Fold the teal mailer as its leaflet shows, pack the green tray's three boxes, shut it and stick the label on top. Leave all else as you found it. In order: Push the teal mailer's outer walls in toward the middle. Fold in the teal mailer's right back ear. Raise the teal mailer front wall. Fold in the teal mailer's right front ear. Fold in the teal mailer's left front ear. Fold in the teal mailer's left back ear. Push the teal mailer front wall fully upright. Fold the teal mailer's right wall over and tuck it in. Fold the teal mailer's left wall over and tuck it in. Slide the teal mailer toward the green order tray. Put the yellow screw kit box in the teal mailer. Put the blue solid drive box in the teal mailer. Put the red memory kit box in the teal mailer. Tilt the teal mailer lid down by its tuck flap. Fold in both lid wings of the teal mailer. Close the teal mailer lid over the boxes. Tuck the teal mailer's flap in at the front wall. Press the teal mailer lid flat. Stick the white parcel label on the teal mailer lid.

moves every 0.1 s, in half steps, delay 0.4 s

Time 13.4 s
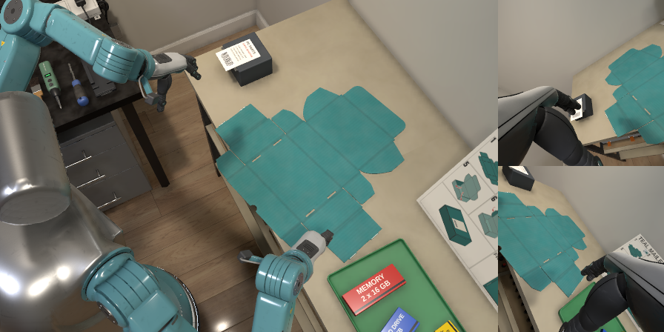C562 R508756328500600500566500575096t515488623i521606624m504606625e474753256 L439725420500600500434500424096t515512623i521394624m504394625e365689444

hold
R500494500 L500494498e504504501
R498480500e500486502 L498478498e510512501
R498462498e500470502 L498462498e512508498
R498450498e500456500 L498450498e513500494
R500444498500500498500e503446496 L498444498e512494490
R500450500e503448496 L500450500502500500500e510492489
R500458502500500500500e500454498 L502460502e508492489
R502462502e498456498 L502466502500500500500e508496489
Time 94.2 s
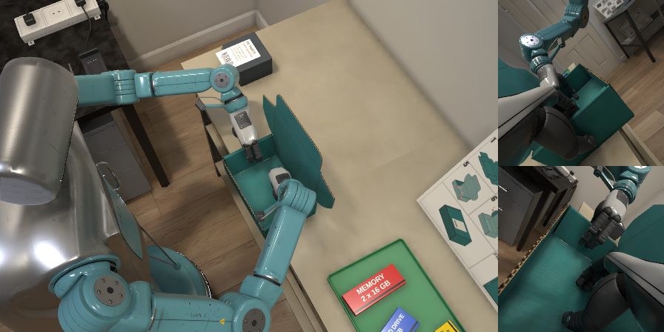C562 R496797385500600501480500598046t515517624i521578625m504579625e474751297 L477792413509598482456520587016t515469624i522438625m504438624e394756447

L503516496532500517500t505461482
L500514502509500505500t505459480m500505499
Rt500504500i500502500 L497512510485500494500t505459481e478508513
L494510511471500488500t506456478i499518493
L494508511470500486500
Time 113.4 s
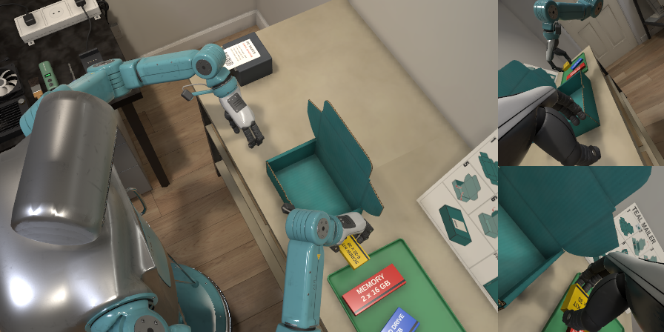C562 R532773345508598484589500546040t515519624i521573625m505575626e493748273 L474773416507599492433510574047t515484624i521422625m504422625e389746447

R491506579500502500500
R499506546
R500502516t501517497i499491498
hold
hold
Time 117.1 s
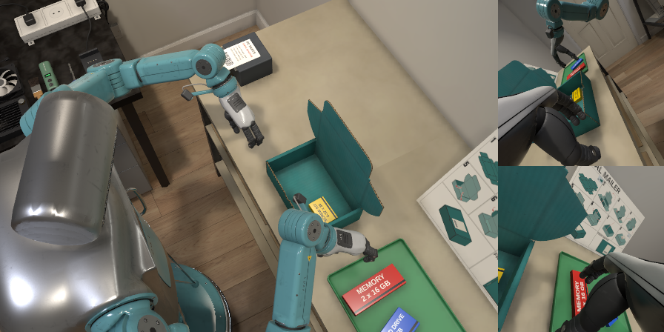C562 R532773333500600499600500492088t515495625i521598625m504598626e489754273 L474773416507599492433511574047t515484624i521422625m504422625e389747447

R559500426509536495500
R557516427509536495500
R553536429509536495500
R546558432509534493500e483510477
R537572443507530493500e480512481
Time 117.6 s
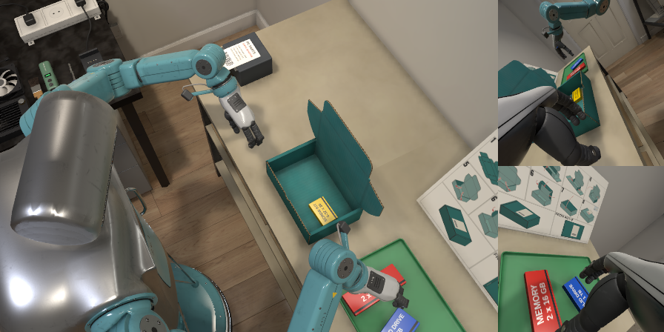C562 R547771312504600507591500459088t515495625i521598625m504598626e488752261 L474773416507599492433511574047t515484624i521422625m504422625e389746447

R521550467
R506518489500506498500
hold
hold
R500526502t500502500i500498500m500498500
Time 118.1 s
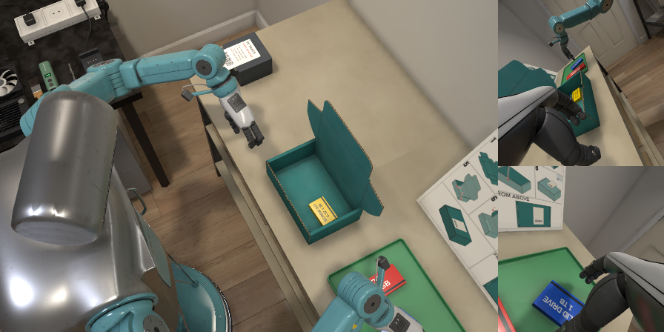C562 R559784295511599513575501434088t515495625i521598625m504598626e484753255 L474773416507599492433510574047t515484624i521422625m504422625e389747447

R501552504t500507500i500492500m500492500
R501554504t500511500i500488500m500489500
R500538502t500510500i500489500m500489500
R498522500t500510500i500489500m500488500
R500510500t500510500i500496500m500494500
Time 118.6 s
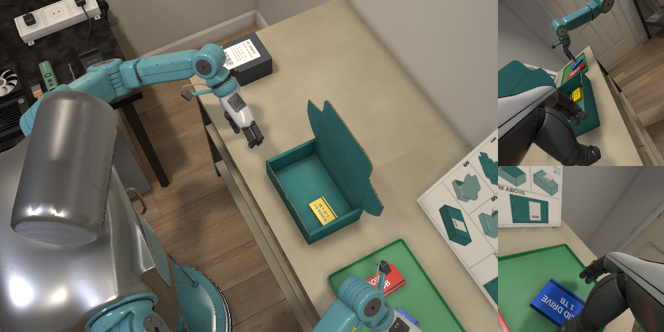C562 R559789295511599513575500433086t515496625i521597626m504598626e483754255 L474773416507599492433510574047t515484624i521422625m504422625e389746447

R500504500i500496500m500495500
Rt500501500i500498500
R500502500t501515498i500487498m500493498
Rt502530494i500478496m500487497
Rt503538490i499475494m500486496
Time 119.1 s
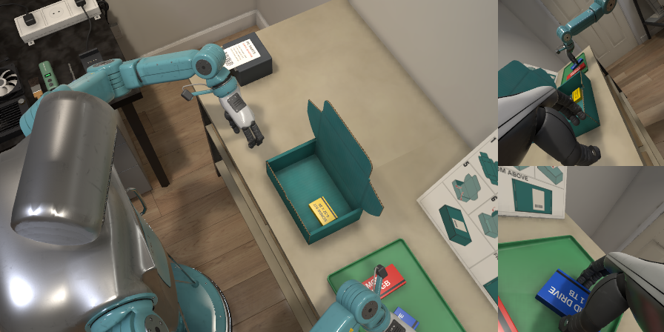C562 R560796295511599513575500434056t515511625i521582626m504582626e481757256 L474773416507599492433510574047t515484624i521422625m504422625e389747447

R500498500t502533493i499479496m500489498
R500480500t502531493i499478496m500487498
R497456504500498500500t501525495i500481497m500489498
R480436523500488500500t501520497i500485498m500491499
R463428543500478500500t500515498i500489499m500493499
R454432556500472500500t500512499i500492500m500495500e509490495
R448440563500470500500t500510499i500493499e510492501
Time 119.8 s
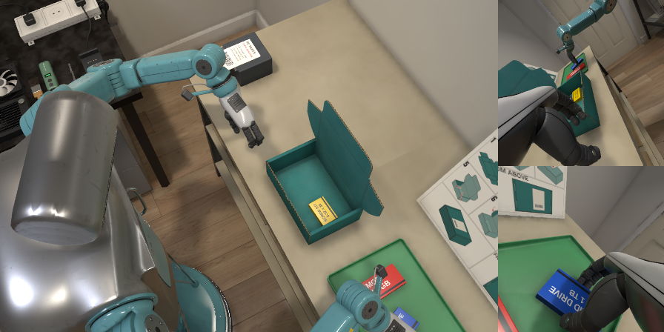C562 R560795295511599513575500434052t515513625i521580625m504580625e481756256 L474773416507599492433510574047t515484624i521422625m504422625e389747447

R443454571500468500500t500509499i500494499m500496499e508498511
R438466578500468502500t500510499i500493499
R436482582500470502500t500513499m500495499
R438492582500470500500t501516498i500491499
R438498582502470500500t501517498i500490499m500494499
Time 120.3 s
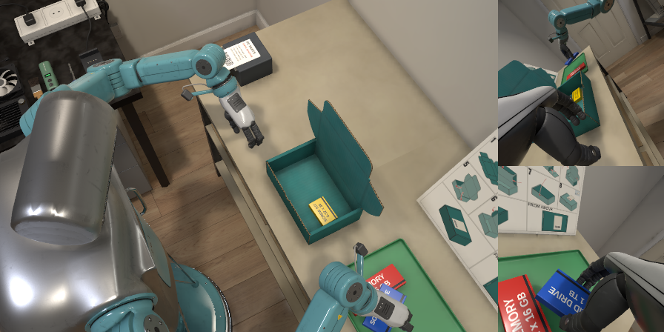C562 R550778306509598515586499449053t515511625i521579626m504580626e483754255 L474773416507599492433510574047t515484624i521422625m504422625e389747447

R438498582502470502500
R441500585500472502500t501515499e504506545
R447500589500470500500i500491499
R454500592500470500500
R460500595502470500500
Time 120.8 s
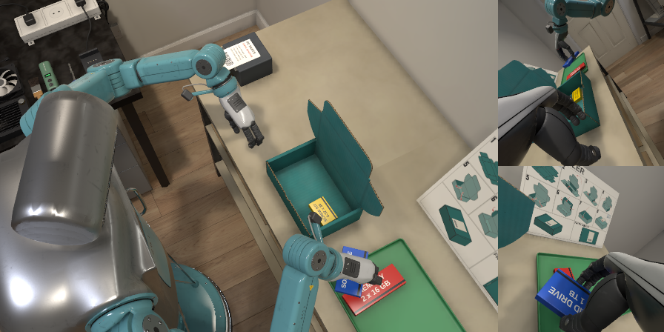C562 R533773328505598517597499475053t515511624i521579625m504579626e483757263 L474773416507599492433510574047t515484624i521422625m504422625e389747447

R468498598502470500500t501514499
R472500599500472500500
R475500602500472502500e508484568
R479498602502470500500
R483498603502470500500
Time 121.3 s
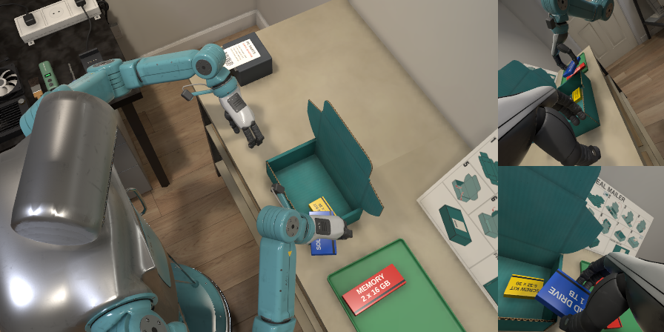C562 R519773351500599517600500502053t515511624i521579625m504579625e484758278 L474773416507599492433510574047t515484624i521422625m504422625e389747447

R486502601502472500500
R497504591502474500500
R507506576502478500500
R510504544502486500500
hold
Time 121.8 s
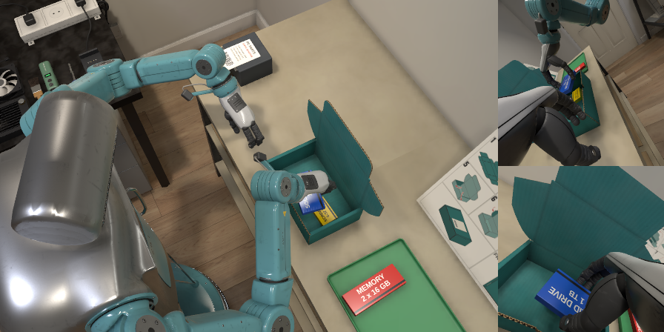C562 R513773378495599516596500529053t515511624i521579625m504579625e485754296 L474773416507599492433510574047t515484624i521422625m504422625e389747447

hold
hold
hold
hold
R500538500
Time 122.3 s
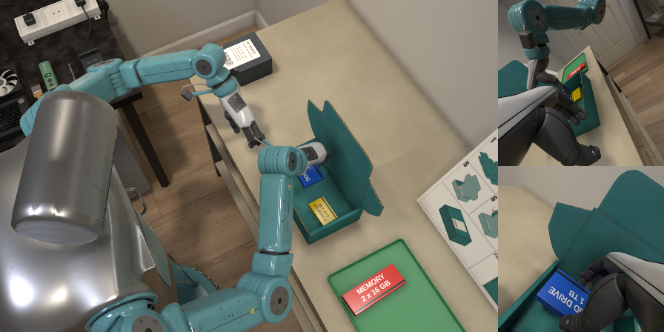C562 R513774394492598515590501544053t515511624i521579625m504579625e485750307 L474773416507599492433510574047t515484624i521422625m504422625e389747447

R500576500e486522486
R500594500e484524486
R502584500
R500564498
R500540500
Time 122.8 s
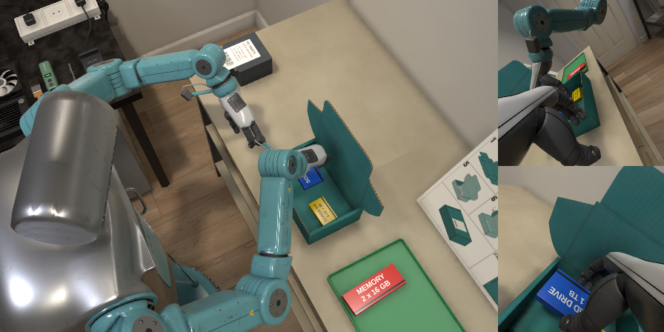C562 R513779394492598516590500544053t515511624i521579625m504579625e484751306 L474773416507599492433511574047t515484624i521422625m504422625e389747447

R500518500
hold
Rt500516498i499491499m501495499
hold
R498502500t500512499i499493499m501496499
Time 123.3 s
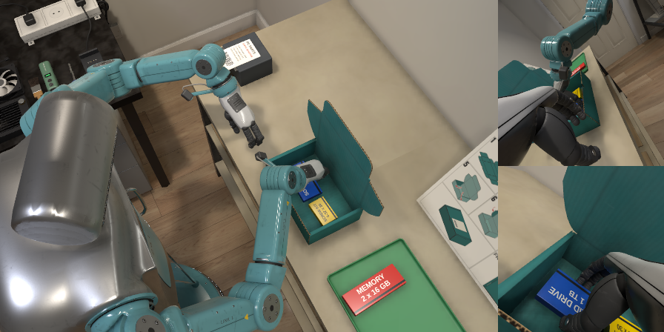C562 R513796394492598516590500544053t515511624i521579625m504579625e480756304 L474773416507599492433510574047t515484624i521422625m504422625e389747447

Rt500504500i500498500m500498500
R500498500t500499500i501500500m499500500
R500496500t500498500i501501500m499501500
R500496500t500498500i500502500m500502500
R500490500t500498500i500503500m500503500
R500482500t501495500i500507500m500507500
R502464500t500490500i500512500m500512500
R502442500t500489500i500514500m500514500
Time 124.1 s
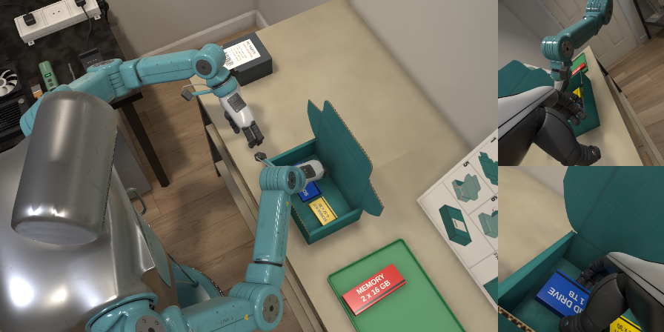C562 R513796394492598516590500544056t515509624i521580625m504580625e480756304 L474773416507599492433510574047t515484624i521422625m504422625e389747447

R500426500t500493500
R498422498500502500500
R492434489500510500500
R485454476502520500500e505496497
R496472459502528500500
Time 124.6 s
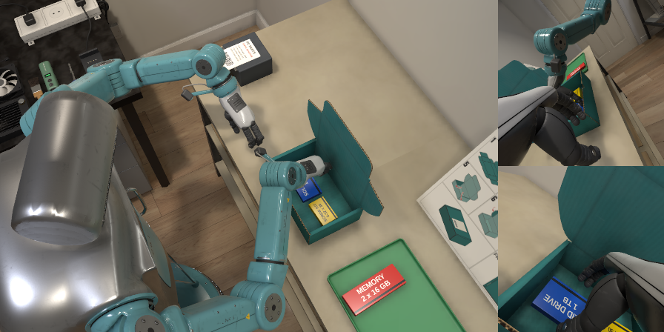C562 R513788394492598516590500543077t515500625i521592626m504592625e482754304 L474773416507599492433510574047t515484624i521422625m504422625e389747447

R514486443502532500500
R530496430504536503500
R542502419504538501500
R549506414504538501500
R551508414504538501500e505510448
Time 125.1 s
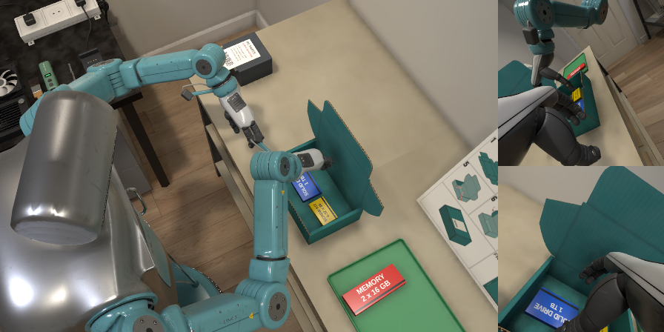C562 R512773389495598518595499531085t515497625i521597625m504597625e484752304 L474773416507599492433511574047t515484624i521422625m504422625e389746447

R548508416502538500500
R544506417502538498500
R540506419504538499500
R535506422504538499500
R533506424502538498500
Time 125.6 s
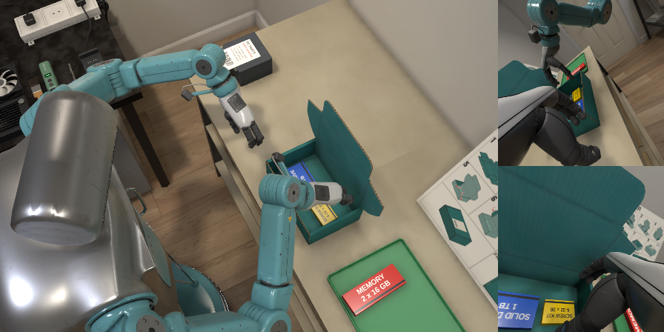C562 R523773368501597523600500498085t515497625i521597625m504597625e484757292 L474773416507599492433511574047t515484624i521422625m504422625e389746447

R531506428502538498500e498504469
R530506430502538498500
R530508432504538499500
R527510435502538498500
R527514441503538496500
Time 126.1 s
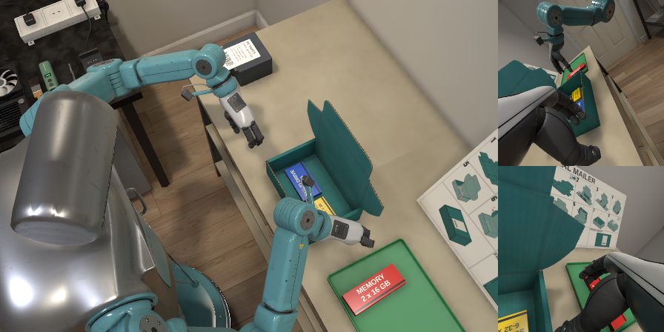C562 R534775347510596525593500463085t515497625i521597625m504597625e483759281 L474773416507599492433511574047t515484624i521422625m504422625e389746447

R529520450503540496500
R531526456503540496500
R530532462503538496500e499500508
R529534470503534496500e501500510
R519522482500522498500
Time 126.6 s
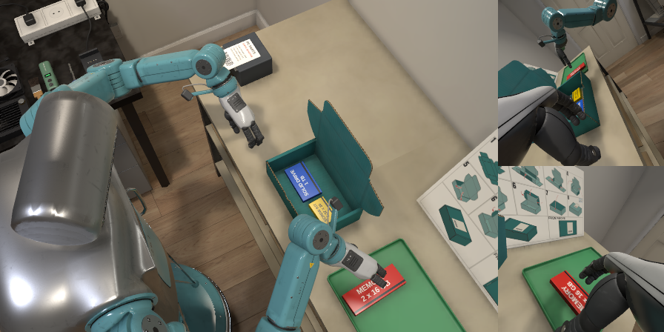C562 R542777329520595523575500433085t515497625i521597625m504597625e481761276 L474773416507599492433511574047t515484624i521422625m504422625e389747447

hold
R500500500
hold
R500506500t500502500i500497500m500497500
R500528502t500508500i500492500m500492500
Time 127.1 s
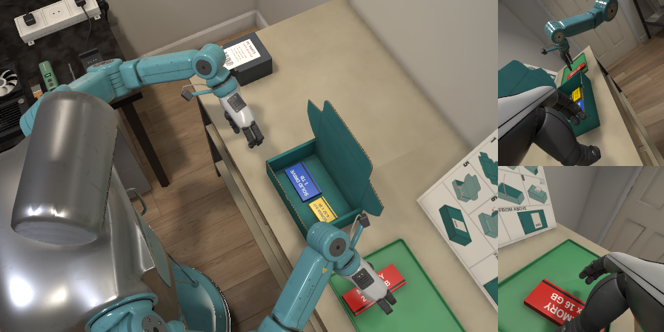C562 R550785320529594517551500414085t515497625i521597625m504597625e481761278 L474773416507599492433510574047t515484624i521422625m504422625e389747447

R500550502t500511500i500488500m500488500
R500550502t500511500i500488500m500488500
R500538500t500511500i500488500m500488500
R500522500t500510500i500495500m500495500
R500512500t500503500i500495500m500495500
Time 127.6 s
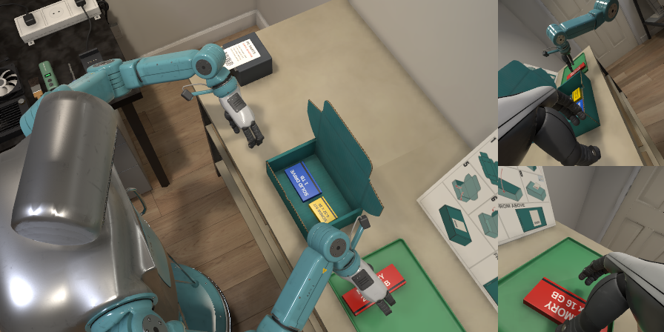C562 R550789320529594517550500414075t515501625i521592625m504592625e480762278 L474773416507599492433510574047t515484624i521422625m504422625e389747447

Rt500498500i500499500m500499500
R500504500t501513498i500489498m500494499
Rt502530494i499480496m500490498
Rt503539490i499475494m500486497
Rt502533492i499478496m500489498
R500500500502502500500t502530493m500488498
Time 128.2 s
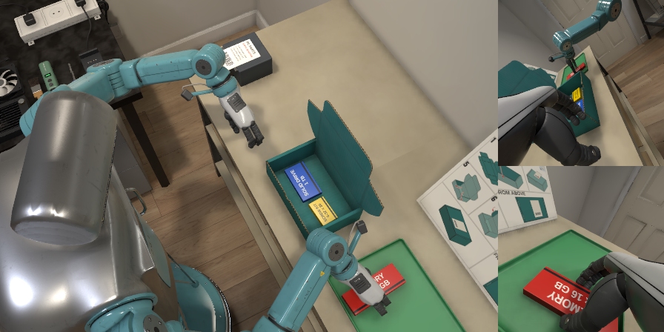C562 R550795320530594517550500414053t515511625i521580626m504580625e477764278 L474773416507599492433511574047t515484624i521422625m504422625e389747447

R500482500t502525495i500482497m500490499
R498460502500498500500t502520497i500485498m500492499
R488444514500484500500t501515498i500489498m501494499e512490488
R474444529500470500500t501511499i499491499m501495499e509492481
R467444536500464500500t500508499i499493499m500496499e507494483
R464448537500462500500t500508499i500495499e506496487
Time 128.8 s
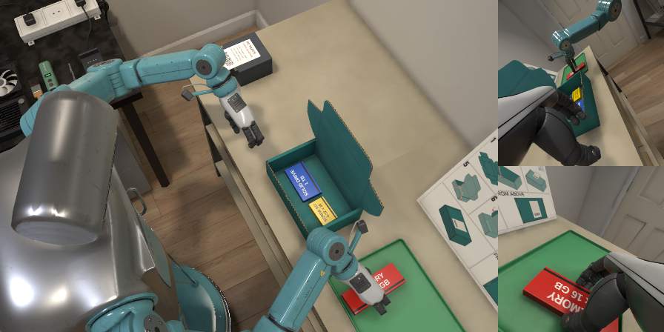C562 R550793320530594517550500413049t515514624i521578625m504578625e478764278 L474773416507599492433510574047t515484624i521422625m504422625e389747447

R462454539500462500500t501510499i500494499e505496491
R462462541500462500500t501514499i500492499m500496499e505496493
R458472542500464500500t501517498i500490499m500495499
R455480544500464502500t501518498i500489499m500494499
R451488547500462502500t501517498
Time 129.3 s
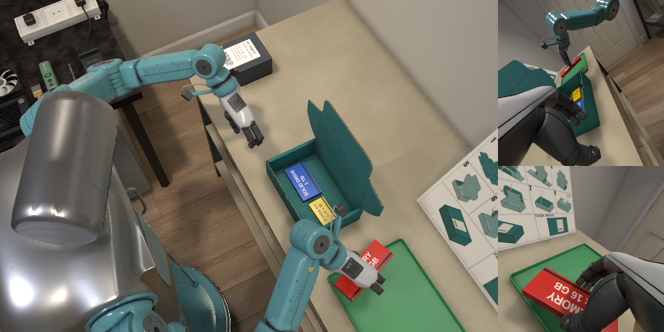C562 R542779329524594525572500431051t515512624i521577625m504578625e480762275 L474773416507599492433511574047t515484624i521422625m504422625e389747447

R450492549502462500500t501516498
R452498552502462500500
R456500554500462500500t501514499i499491499m501495499e501500506
R462500557500464500500e506496511
R469498560500464502500t501513499i499492499
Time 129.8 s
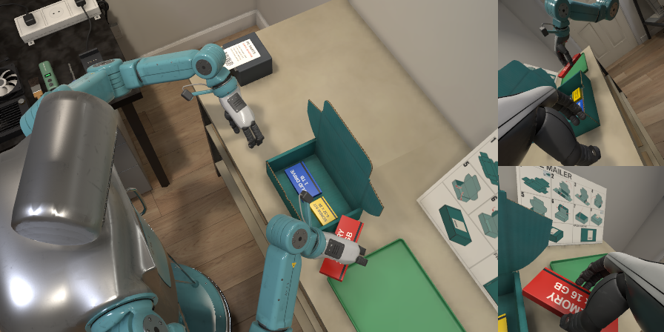C562 R529773341514594531591500459050t515512624i521577626m504578625e480762274 L474773416507599492433510574047t515484624i521422625m504422625e389747447

R476498565502462502500
R482500568502462500500t501513499m500496499
R488500571500462500500t501512499
R494498572500462500500
R497498574502464500500t501513499i500492499
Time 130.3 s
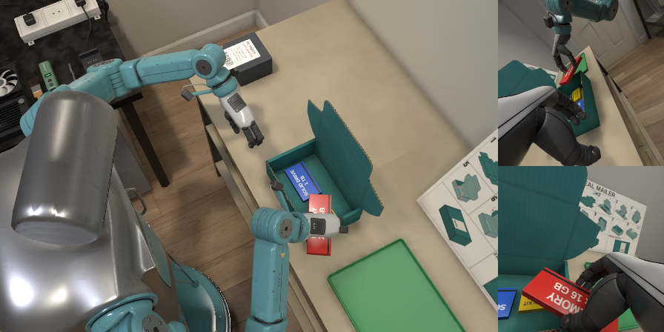C562 R519773356503594534600500492050t515512625i521577626m504578625e480762277 L474773416507599492433510574047t515484624i521422625m504422625e389747447

R502500573502464500500
R511504564502466500500e522474531
R517504553502470500500
R514502530502482498500
hold
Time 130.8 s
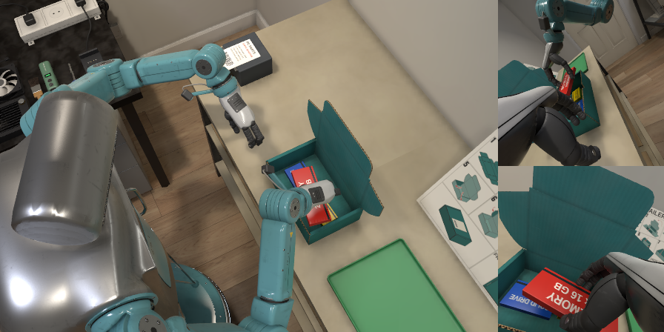C562 R515773375491594533596500527050t515512625i521577626m504578625e483759286 L474773416507599492433510574047t515484624i521422625m504422625e389747447

R502500500500500500500
hold
hold
hold
hold
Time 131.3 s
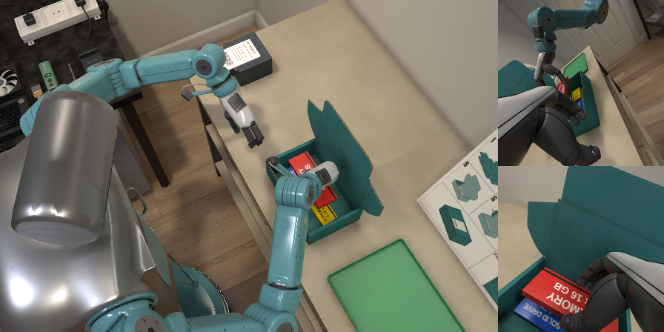C562 R518774385485594531590500544050t515512625i521577626m504578625e487754291 L474773416507599492433510574047t515484624i521422625m504422625e389747447

hold
R500502500
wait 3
R500532500
R500564500
R498576498
R500568500
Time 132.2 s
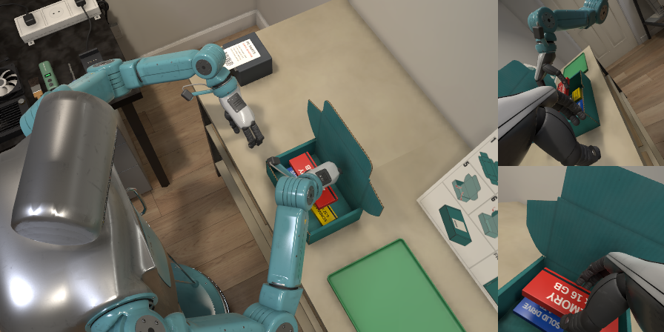C562 R518774384485594531590500543050t515512625i521577626m504578625e487754291 L474773416507599492433510574047t515484624i521422625m504422625e389747447

R500550500
R500530500
R500514500
hold
hold
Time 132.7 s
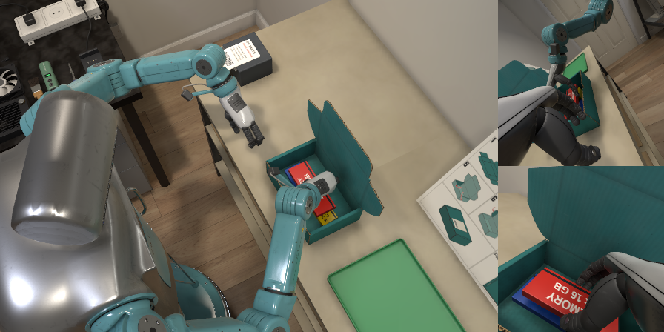C562 R518788384485594531590500543050t515512625i521577626m504578625e483758290 L474773416507599492433510574047t515484624i521422625m504422625e389747447

R500504498t501510499i500494499m500497499 L515462496496484497500t500497500i500502500m500502500
R500502498t500503500i500498500m500499500 L529424492493468495500t500495500i500505500m500505500
R500500498t500499500i500501500m500501500 L536406489491462495500
R500498500t500499500i500501500m500501500 L534406487491462495500t500495500i500504500m500504500
R500492500t500498500i500502500m500502500 L534406489491462495500t500496500i500504500m500504500
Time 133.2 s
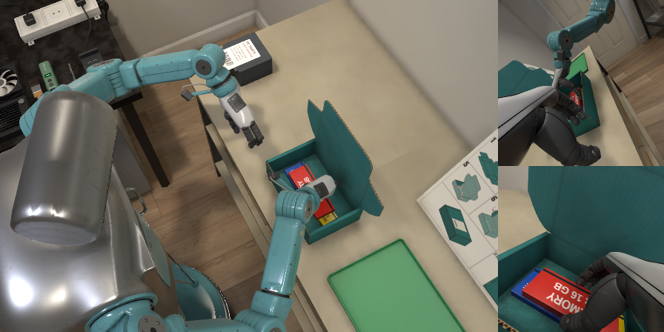C562 R518792385485594531590500543050t515512625i521577626m504578625e481759289 L474773416507599492433510574047t515484624i521422625m504422625e389747447

R500482500t500498500i500502500m500503500 L534406489491462495500t500496500i500504500m500504500
R500462500t500495500i500507500m500506500 L536408487491462495500t500499500i500500501m499500500
R500442500t500494500i500510500m500509500e520482503 L538412487491462495500t501492498i500505499m500502499
R500426500t500496500i500508500m500507500e525476506 L542420486493462495500t500499500i500502500m500502500
R501424496502500500500 L549430483493462493500t500494499i500505499
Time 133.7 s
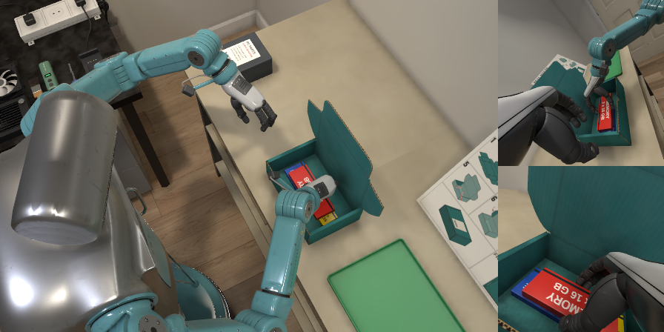C562 R518791384485594531590500543054t515510625i521579626m504579625e482759290 L483750413515598489414518548036t515478625i521427625m504427625e396742448

R497452475513504506500 L560448476493464493500t501489497i500507498m500504499
R495484451523506509500 L570466474493464491500t499500500i501500500m500499500
R493500438529508512500 L583484469495462491500t500505501i500497501m500500501
R493502438533510513500 L590496466495462491500
R492502440533510513500 L594502467497462490500
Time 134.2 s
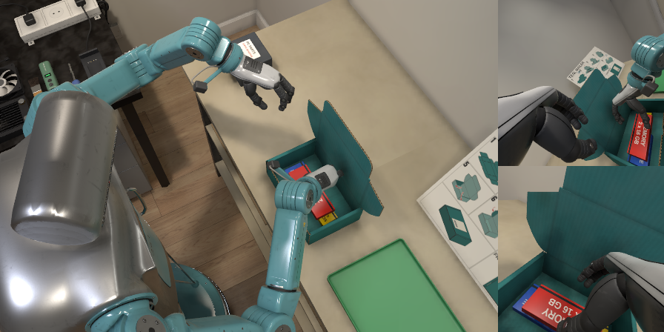C562 R518776384485594532590499543069t515505625i521588626m504588625e486755291 L494728410524596488404525514027t515474624i521432625m504431625e413735447

R494502441531508512500 L592504467497462490500
R494502441531508510500 L585506468497464490500
R492504440531510510500 L575510472499468490500
R490504440531510512500 L545510484501482494500
R492502444529508512500 L515506494
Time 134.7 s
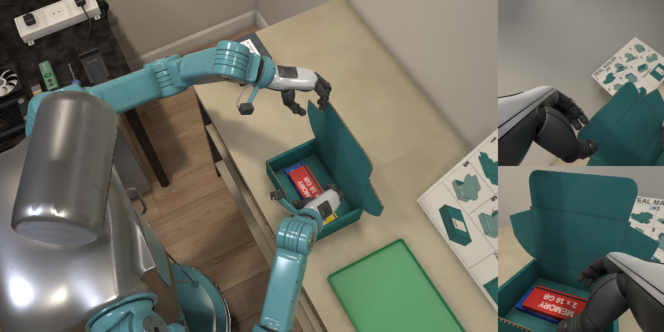C562 R516773371480581556593499536069t515504625i521589626m504588625e479762271 L517723402534594493408532480028t515475624i521431625m504431626e432732434

R495500465519504507500
hold
hold
hold
R500514500e501498496 L500500500t500497500i500503500m500504500
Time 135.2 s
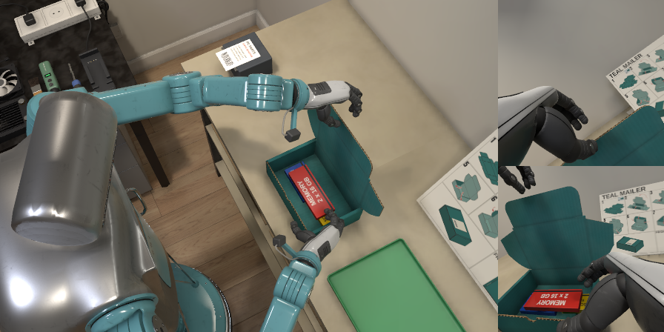C562 R514773356478560577596500528069t515504625i521589626m504588625e466764250 L532724397540592500416537460029t515475624i521431625m504431626e442730422

R500526500e495500495 L500502500t500495500i500505500m500506500
R498524498e492502497 L500518498500500498500i500505500
R498514500e494502499 L500534498t500495500i500505500m500506500
R500508500500502500500e498502500 L500548500503500496500t500496500i500505500m500506500
R502508500e498502500 L498552500503500494500t500496500i500505500m500506500
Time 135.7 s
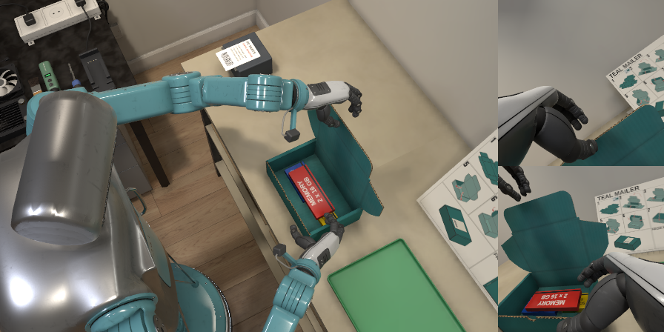C562 R514774354478557579596500527069t515504625i521589626m504588625e465764248 L532724397540591500416537460028t515475624i521432625m504432626e442730422

R500508500 L498538500t500496500i500506500m500506499
R500508500 Lt499496500i500506500m500506499
Lt499496500i500506500m500506500
L500500500502500498500t500496500i500506500
Rm498501501 L494502497506500487500t500495500i500505500m500503500
